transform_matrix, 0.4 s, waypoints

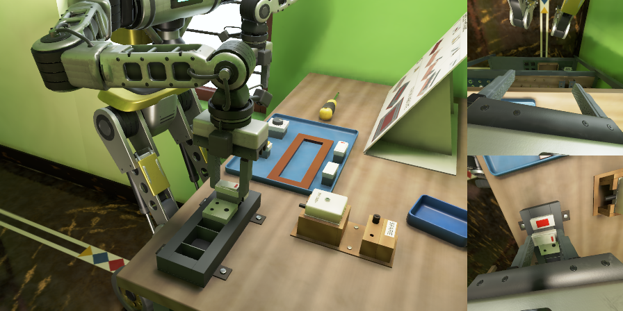R 519 -343 69, 0 0 -100, 98 21 0, 44. L 280 59 56, 0 0 -100, 0 100 0, 110. Camera 870 -801 470, -51 69 -51, 79 61 2
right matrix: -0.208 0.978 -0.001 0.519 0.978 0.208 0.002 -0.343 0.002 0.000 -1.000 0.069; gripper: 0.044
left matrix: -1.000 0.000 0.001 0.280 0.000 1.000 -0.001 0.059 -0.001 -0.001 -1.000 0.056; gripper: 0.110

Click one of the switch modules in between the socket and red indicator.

right matrix: -0.208 0.978 -0.001 0.519 0.978 0.208 0.002 -0.343 0.002 0.000 -1.000 0.056; gripper: 0.034
left matrix: -1.000 0.000 0.001 0.280 0.000 1.000 -0.001 0.060 -0.001 -0.001 -1.000 0.056
